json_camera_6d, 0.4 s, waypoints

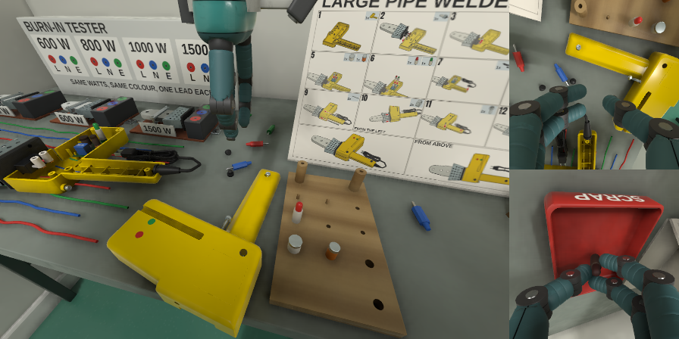R 587 19 305, -28 35 89, -95 -25 -20, 0, tips 0 -10 146, 12 13 147, -12 1 143. L -27 -62 253, 0 77 63, -9 63 -77, 17, tips 0 18 145, 12 -16 146, -12 -16 146. Base. Head 14 40. Camera 246, 0 -77 -64
{"right": {"position": [0.587, 0.019, 0.305], "rotation": [-0.155, 0.903, -0.401, -0.948, -0.250, -0.198], "gripper": 0.000, "thumb": [0.000, -0.010, 0.146], "index": [0.012, 0.013, 0.147], "middle": [-0.012, 0.001, 0.143]}, "left": {"position": [-0.027, -0.062, 0.253], "rotation": [0.996, 0.059, -0.066, -0.088, 0.632, -0.770], "gripper": 0.017, "thumb": [0.000, 0.018, 0.145], "index": [0.012, -0.016, 0.146], "middle": [-0.012, -0.016, 0.146]}, "base": [0.000, 0.000, 0.000], "head": [0.237, 0.697]}

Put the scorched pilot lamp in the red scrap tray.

{"right": {"position": [0.586, 0.019, 0.306], "rotation": [-0.154, 0.903, -0.401, -0.948, -0.249, -0.198], "gripper": 0.018, "thumb": [0.000, -0.019, 0.146], "index": [0.012, 0.019, 0.147], "middle": [-0.012, 0.015, 0.146]}, "left": {"position": [-0.027, -0.063, 0.253], "rotation": [0.996, 0.059, -0.066, -0.088, 0.633, -0.769], "gripper": 0.017, "thumb": [0.000, 0.018, 0.146], "index": [0.012, -0.016, 0.146], "middle": [-0.012, -0.016, 0.146]}, "base": [0.000, 0.000, 0.000], "head": [0.237, 0.697]}
